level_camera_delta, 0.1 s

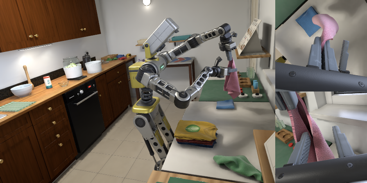R 588 378 1367, 93 11 36, 36 -1 -93, 41. L 584 310 1400, 24 96 17, 27 10 -96, 3. Base. Camera 1501, -4 31 95, 99 14 0

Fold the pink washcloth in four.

R498513501500502500500 L500500500500500500497
